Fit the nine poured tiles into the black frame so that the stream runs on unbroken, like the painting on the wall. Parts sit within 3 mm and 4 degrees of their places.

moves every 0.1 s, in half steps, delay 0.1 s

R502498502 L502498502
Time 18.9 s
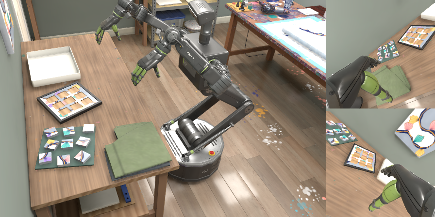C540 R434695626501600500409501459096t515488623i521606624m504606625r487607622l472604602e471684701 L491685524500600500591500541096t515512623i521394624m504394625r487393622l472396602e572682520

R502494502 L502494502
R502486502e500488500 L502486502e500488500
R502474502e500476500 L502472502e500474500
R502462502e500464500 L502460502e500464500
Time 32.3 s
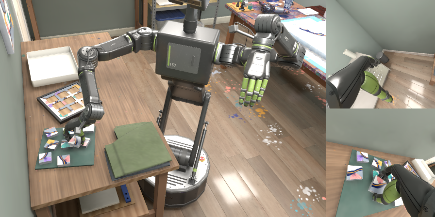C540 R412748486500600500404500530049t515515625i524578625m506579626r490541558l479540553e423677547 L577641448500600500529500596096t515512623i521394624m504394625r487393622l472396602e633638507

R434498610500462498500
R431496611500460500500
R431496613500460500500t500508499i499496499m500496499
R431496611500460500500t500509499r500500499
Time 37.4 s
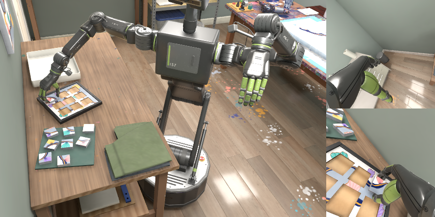C540 R360758570501600500428501430052t515513624i524579626m506579625r490543557l478541552e420675640 L576641449500600500529500596096t515512623i521394624m504394625r487393622l472396602e633638506

hold
Ri500502500m500502500
hold
Rm500502500
Ri499501500
R502498500
R502496500
R502494500i500501500m500501501
R502490500m500499500r500499502l500500502
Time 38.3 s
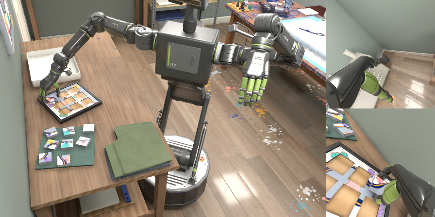C540 R360757570501600500429501430057t515511624i523583626m506583625r490543557l478541552e420675640 L576641449500600500529500596096t515512623i521394624m504394625r487393622l472396602e633638506

R502484500i501500500m500499500r500499504
R502478500r500499503l501498505
R504470501r500497504
R504464499r500498504l500500503
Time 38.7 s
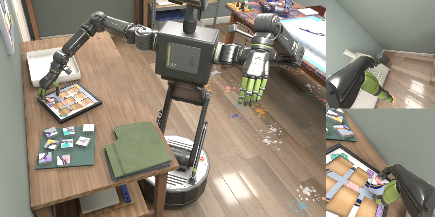C540 R360755570501600500428501430057t515511624i523583626m506583625r490541560l478540555e420675641 L576641449500600500529500596096t515512623i521394624m504394625r487393622l472396602e633638506

R517466482500506500500l500500502
R537472457500512500500r500500502l500500502e498502498 Le502500500
R556482435502518500500r500500502e492508487
R568490421500524500500
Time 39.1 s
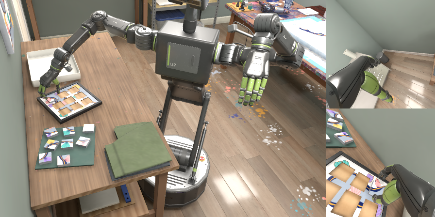C540 R364749566502600500426501433057t515511624i524583626m506583625r490539564l478539558e421674642 L576640449500600500529500596096t515512623i521394624m504394625r487393622l472396602e633638506

R579496412500528500500r500501501
R590498406500532500500
R597498405500534500500
R602500410498534500500
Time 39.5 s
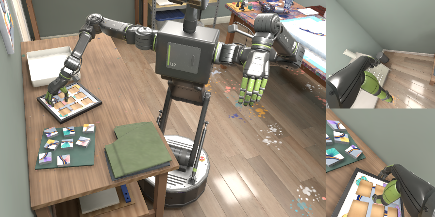C540 R380748548501600500414501449057t515511624i524583626m506583625r490540566l478539559e415675632 L576641449500600500529500596096t515512623i521394624m504394625r487393622l472396602e633638506

R603500418500532500500
R602500426500532500500
R594500435500530500500e484496374 Le500500500
R587502446500526498500
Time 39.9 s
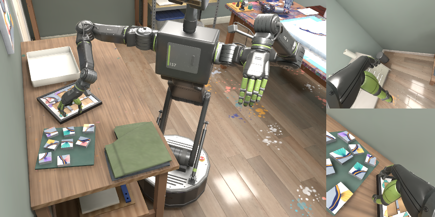C540 R401748529500600500404500471057t515511624i524583626m506583625r490540566l478539559e407675607 L576641448500600500529500596096t515512623i521394624m504394625r487393622l472396602e633638506

R571502456500522498500
R562508464500518498500
R546512476500512500500
R528516486500506500500
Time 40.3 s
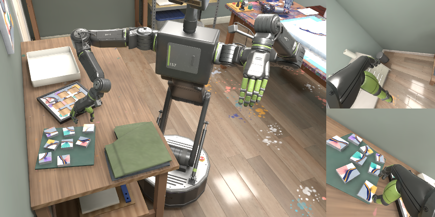C540 R417749518501600500401501488057t515511624i524583626m506583625r490540566l478539559e407675585 L576641448500600500529500596096t515512623i521394624m504394625r487393622l472396602e633638506

R513514494
R504508499500502500500
hold
hold
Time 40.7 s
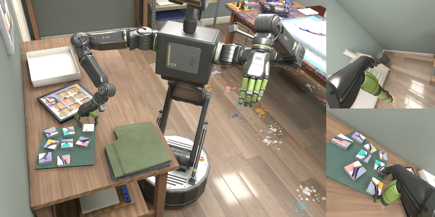C540 R421753516500600500400500491057t515511624i524583626m506583625r490540566l478539559e408677579 L576641448500600500529500596096t515512623i521394624m504394625r487393622l472396602e633638507

hold
hold
R500496502
R497496504
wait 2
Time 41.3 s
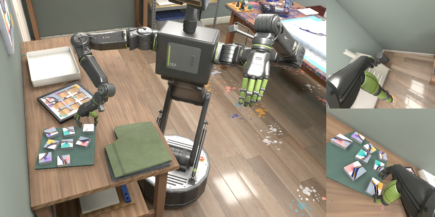C540 R421752516500600500400500491057t515511624i524583626m506583625r490540566l478539559e408677579 L576641448500600500529500596096t515512623i521394624m504394625r487393622l472396602e633638507

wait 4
R502506500
R504514501
R502518500
R502520502
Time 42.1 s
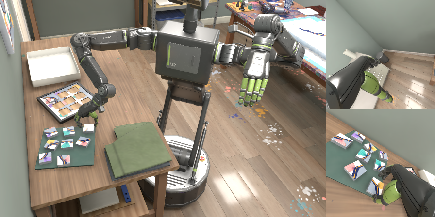C540 R421754516500600500400500491057t515511624i524583626m506583625r490540566l478539559e408677579 L576641448500600500529500596096t515512623i521394624m504394625r487393622l472396602e633638507

R502516502
R500510502
R500506502
hold
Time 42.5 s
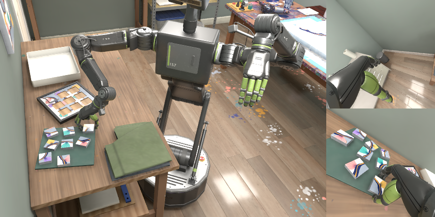C540 R421758516500600500400500491057t515511624i524583626m506583625r490540566l478539559e408679578 L576641448500600500529500596096t515512623i521394624m504394625r487393622l472396602e633638507

hold
hold
Rt500505500i500495500m500495500
hold
Ri500496500
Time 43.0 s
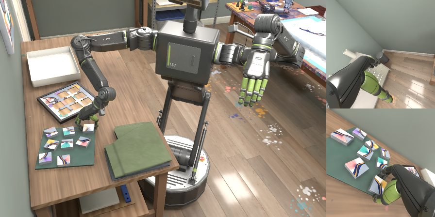C540 R421758516500600500400500491052t515513624i524580626m506580625r490540566l478539559e408679578 L576641448500600500529500596096t515512623i521394624m504394625r487393622l472396602e633638507

Rt500508499i500497499m500497499
Rt501518497i499493499m500493498r500500497l501500498
Rt502524495i499490498m500489497
R502492500t501520497i499491499m499491498r500500497l501500497
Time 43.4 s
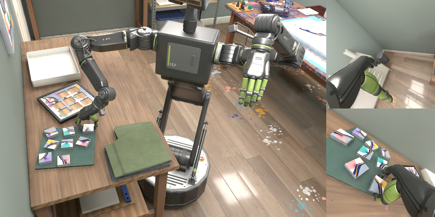C540 R421758516500600500400500491048t515516624i524579625m507579625r490540564l479539558e408679578 L576641448500600500529500596096t515512623i521394624m504394625r487393622l472396602e633638507

R502482502t501518497i499490499m499490498r500500497
R499470504500502500500t501514498i500492499m500492499r500500497l501500498
R497462506500508500500t500511498i500494499m500494499r500500497l500500498
R494462511500518500500t500509499i500495500m500495499r500500497l500500498
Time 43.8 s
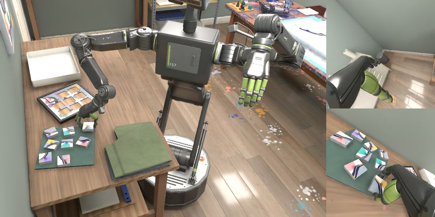C540 R421754516500600500400500492048t515516624i524578625m506579625r490540561l479539555e408678578 L576641448500600500529500596096t515512623i521394624m504394625r487393622l472396602e633638507

R489472519500530500500t500507499i500496500m500496499l500500498
R486482524500540500500t500506500r500501498l500501498e498490500
R484486530500546500500
R481488534500552500500i499497500r499502500l500501499
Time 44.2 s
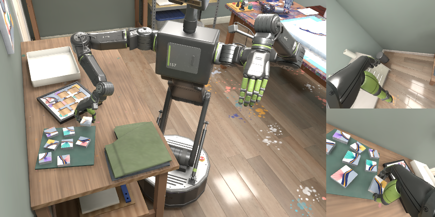C540 R418749520501600500401501517049t515515624i524578625m507578625r490540558l479540553e408676579 L576641448500600500529500596096t515512623i521394624m504394625r487393622l472396602e633638507

R479492535500558500500t501509499r499502500
R478496537502560500500
R478496537502560500500r500501499
R478496537500560500500t500508499i500496499
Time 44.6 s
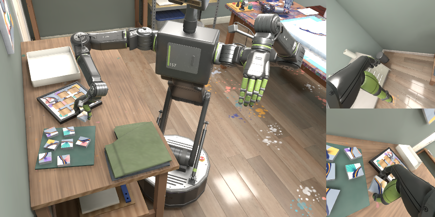C540 R414748528500600500417500556049t515515624i523579626m507579625r490542558l478541552e408676580 L576641448500600500529500596096t515512623i521394624m504394625r487393622l472396602e633638507

R478498537500560500500
R478498537500560500500
R478496537500560500500
R478496537500560500500t501509499m500495500l500501500
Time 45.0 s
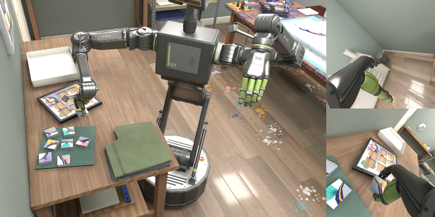C540 R409747535500600500451500587049t515515624i524578625m507579625r490543557l478541552e407677583 L576641448500600500529500596096t515512623i521394624m504394625r487393622l472396602e633638507

R478498537500560500500i500496500r500501499l500501499e497498518
R478498537500560500500e497494522
R478496537500560500500t500509499
R478498537500560500500t500508499m499496499
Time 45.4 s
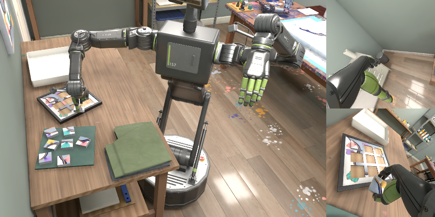C540 R404747543500600500494500600048t515515624i524578625m507578626r490543556l478542551e407677587 L576641448500600500529500596096t515512623i521394624m504394625r487393622l472396602e633638507

R478498537500560500500t500507499i500497500r500499500l501500501
R478500537500558500500m500497499r500499501l501499501 L502498502
R481500536500556500500t500506500l501499502
R483502532500552500500r500500501
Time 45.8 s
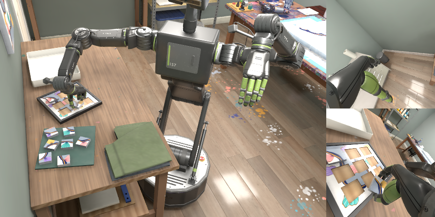C540 R399747551499600500538500593049t515515624i524579626m506579625r490542557l479541552e406677594 L576641448500600500529500596096t515512623i521394624m504394625r487393622l472396602e633638507

R484506528500546500500t500507499m500496499l500500501
R486508524500538500500
R489512521500532500500
R494514515498522502500
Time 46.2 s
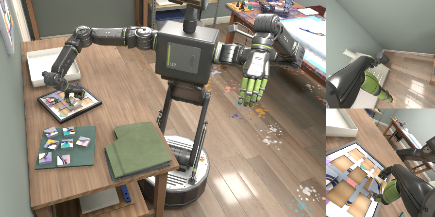C540 R396749557500600501565500576049t515515624i524578626m507578625r490542558l478541553e406677599 L576641448500600500529500596096t515512623i521394624m504394625r487393622l472396602e633638506

R497518510498514502500
R501516506500506500500
hold
R502500500
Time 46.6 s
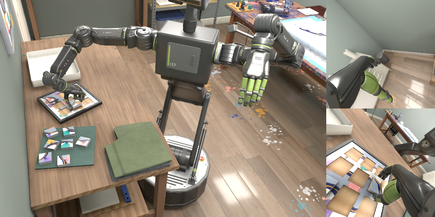C540 R395753558499600500572500569049t515515624i524578626m507578625r490542558l478541553e406678601 L576641448500600500529500596096t515512623i521394624m504394625r487393622l472396602e633638506

hold
hold
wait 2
R504496501
hold
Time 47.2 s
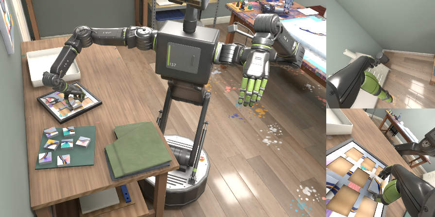C540 R395753558499600500572500569049t515515624i524578626m507578625r490542558l478541553e406678601 L576641448500600500529500596096t515512623i521394624m504394625r487393622l472396602e633638506

hold
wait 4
R504506503501500506500
R506514503501500510500
R504514503501500508500
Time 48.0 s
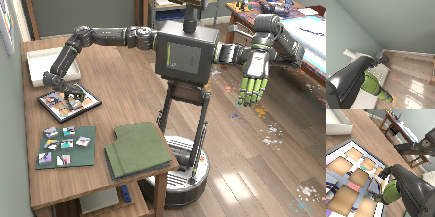C540 R395754558498600501572501569049t515515624i524578626m507578625r490542558l478541553e406678601 L576641448500600500529500596096t515512623i521394624m504394625r487393622l472396602e633638506

R502508502
R506502501
R508500501
R506500501499500496500
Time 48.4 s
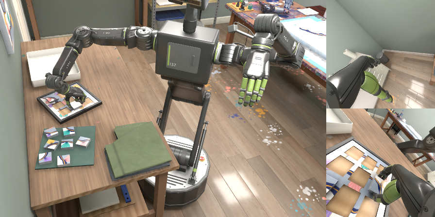C540 R396757559494600501572503569049t515515624i524578626m507578625r490542558l478541553e406678601 L576641448500600500529500596096t515512623i521394624m504394625r487393622l472396602e633638506

R502500500499500492500
R500500500501500490500
R498500502t501508499i499497499
R500500502501500496500
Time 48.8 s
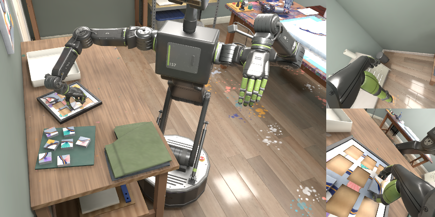C540 R396757558499600501572500569049t515514624i524578626m507578625r490542558l478541553e406679599 L576641448500600500529500596096t515512623i521394624m504394625r487393622l472396602e633638506

hold
Rt501509499r500500499l500500499
Rt501510499i500496500m500495499
Rr500501498l500501499
Rt500510499l500501499
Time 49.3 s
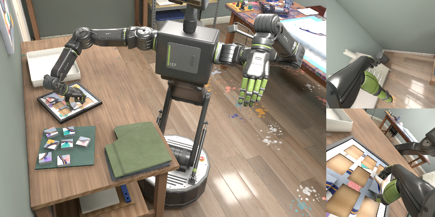C540 R396757558501600501572498569049t516515624i524578625m507578625r490542557l478541552e406679599 L576641448500600500529500596096t515512623i521394624m504394625r487393622l472396602e633638506

Rt500507500i500497500m500497500
Rt500502500i500499500m500499500r500499500l500499500
Rt500499500i500501500m500501500r500499501l500499501
Rt500497500i500503500m500503500
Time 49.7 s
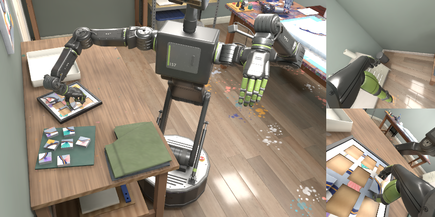C540 R396757559501600501572498569050t516514624i524579625m507579625r490543556l478541551e406679599 L576641448500600500529500596096t515512623i521394624m504394625r487393622l472396602e633638506

Rt500497500i500503500m500503500
hold
Rt500498500
Rt500498500
Rt500498500
Rt500498500m500501500
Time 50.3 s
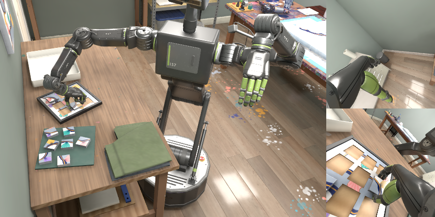C540 R396757559501600501572498569055t516511624i524582625m507581625r490542557l478541552e406679599 L576641448500600500529500596096t515512623i521394624m504394625r487393622l472396602e633638506

Rt500498500
R500496500
hold
R502492500r500499502l501500501
R504488503t500501500r500499504
R502480502i500501500l501497503
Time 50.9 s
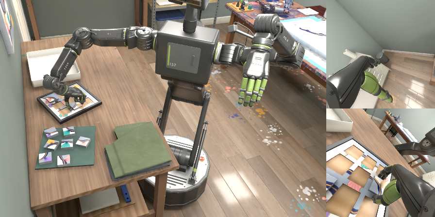C540 R396757558501600502572498569057t516510624i524582625m507582625r490542558l478541552e406679599 L576641448500600500529500596096t515512623i521394624m504394625r487393622l472396602e633638506

R502476502l501498505
R502470500r500500502
R503468496500496500500
R503470478498484502500r500500502l500500502
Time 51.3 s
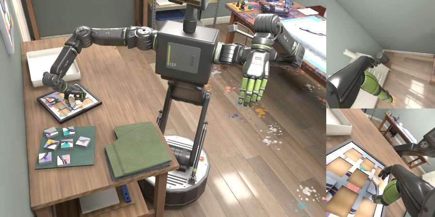C540 R396752559501600502572498569057t516511624i524582625m507582625r490541562l479539557e406678600 L576641448500600500529500596096t515512623i521394624m504394625r487393622l472396602e633638506

R506476460498472502500r500500502
R506486444500462500500e500496443
R505492434500456500500r500500502l500500501
R506494428500452500500
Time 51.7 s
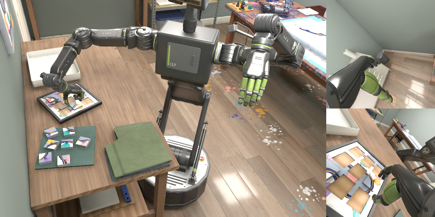C540 R396748551501600501558499582057t516511624i524583625m507582625r490541564l479539559e406678594 L576641448500600500529500596096t515512623i521394624m504394625r487393622l472396602e633638506

R507498422500446502500r500499501
R507500420500444502500r500499501
R507500420500444502500
R507500422498448502500
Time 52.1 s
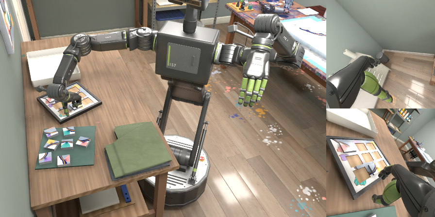C540 R397748534500600501523499597057t516511624i524583625m507582625r490540566l479539560e409678577 L576641448500600500529500596096t515512623i521394624m504394625r487393622l472396602e633638506

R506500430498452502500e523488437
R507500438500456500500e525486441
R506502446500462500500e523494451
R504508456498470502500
